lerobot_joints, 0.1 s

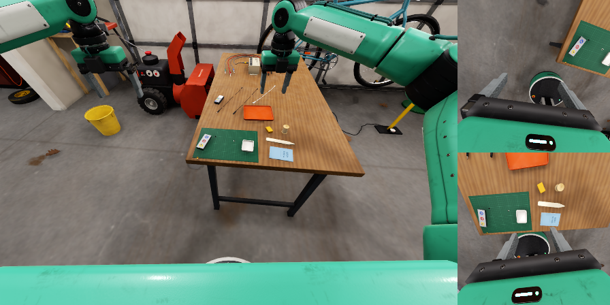R joints 105 28 -94 74 102 -97 46, 694 -169 277, 0 0 -100, 0 -100 0, 69. L joints 119 51 -105 91 108 -98 39, 609 331 314, 0 0 -100, 0 -100 0, 110. Torso joints 536. Camera 134 0 572, 66 -1 -75, -1 -100 0
{"right_j1.pos": 105.2, "right_j2.pos": 27.9, "right_j3.pos": -93.5, "right_j4.pos": 73.6, "right_j5.pos": 101.8, "right_j6.pos": -97.3, "right_j7.pos": 46.0, "right_grip.pos": 63, "left_j1.pos": 118.7, "left_j2.pos": 50.6, "left_j3.pos": -104.5, "left_j4.pos": 90.8, "left_j5.pos": 108.0, "left_j6.pos": -97.7, "left_j7.pos": 39.0, "left_grip.pos": 100, "t1.pos": 535.7}

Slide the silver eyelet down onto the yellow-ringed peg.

{"right_j1.pos": 102.7, "right_j2.pos": 26.1, "right_j3.pos": -93.8, "right_j4.pos": 73.2, "right_j5.pos": 100.4, "right_j6.pos": -95.1, "right_j7.pos": 47.2, "right_grip.pos": 26, "left_j1.pos": 118.7, "left_j2.pos": 50.7, "left_j3.pos": -104.5, "left_j4.pos": 90.7, "left_j5.pos": 107.9, "left_j6.pos": -97.7, "left_j7.pos": 38.9, "left_grip.pos": 100, "t1.pos": 535.7}
